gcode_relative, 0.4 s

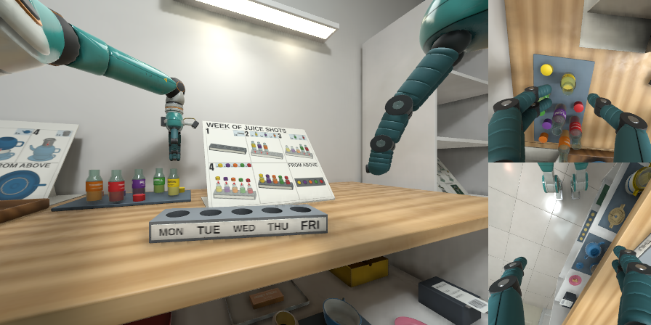R 371 14 130, 0 0 -100, 0 100 0, 126, tips 0 -75 146, 12 74 147, -12 74 147. L 382 641 149, 1 0 -100, -37 -93 0, 54, tips 0 36 146, 12 -35 147, -12 -35 147. Base. Head 46 0. Camera 159 64 127, 70 72 0, 72 -70 0

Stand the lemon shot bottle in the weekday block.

T2 G91 G1 X-0.3 Y-2.2 Z-27.9 A0.7 B0.1 C0.5 S38.2
T2 M100 (thumb) 0.0 -6.8 0.1
T2 M100 (index) 0.0 6.4 0.1
T2 M100 (middle) 0.0 6.4 0.1
